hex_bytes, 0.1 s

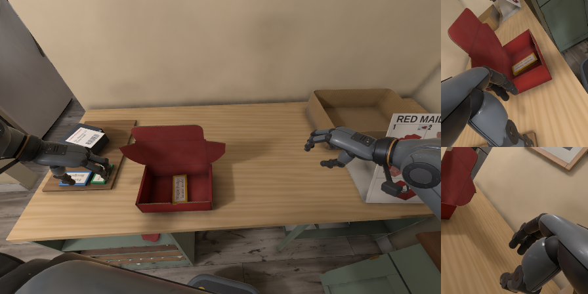R 276 420 324, -25 93 28, -59 -38 72, 41, tips 17 18 123, 26 76 124, 6 76 124, -13 40 67. L -383 473 282, 0 100 1, -95 0 -31, 75, tips 17 -1 124, 28 -92 125, 6 -92 124, -13 -41 67. Base. Head 12 50. Camera 1409, 0 77 64, 100 0 0

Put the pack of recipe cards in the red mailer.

8008008008008008009118008008008008008008008008008008008007AC84C8227F67FD71E35B800800800800800800800800800800800800800800800800800
